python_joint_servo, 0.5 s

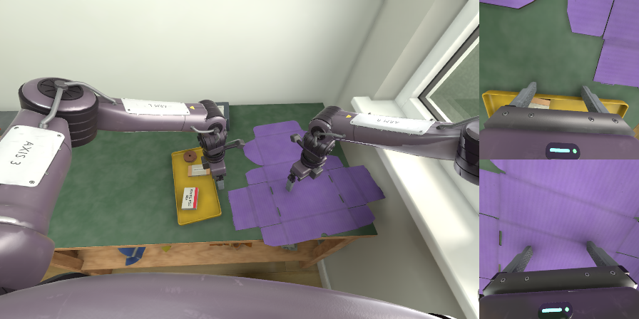R joints 85 28 -117 77 -60 2 101, 525 -179 15, 0 0 -100, 64 -77 0, 110. L joints 86 22 -117 78 -61 2 78, 514 125 17, 0 0 -100, -93 -36 0, 90. Torso joints 791. Base. Head 6 54. Camera 127 7 672, 58 6 -81, 10 -100 0
right.servo_j([1.486, 0.492, -2.042, 1.340, -1.054, 0.037, 1.756])
right.gripper.move(0.110)
left.servo_j([1.492, 0.383, -2.045, 1.358, -1.061, 0.027, 1.364])
left.gripper.move(0.090)
torso.move(0.791)
base.move(0.000, 0.000, 0.000)
head.move(0.098, 0.948)

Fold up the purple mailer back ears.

right.servo_j([1.476, 0.480, -2.044, 1.327, -1.048, 0.036, 1.756])
left.servo_j([1.496, 0.413, -2.047, 1.381, -1.058, 0.022, 1.354])
torso.move(0.790)
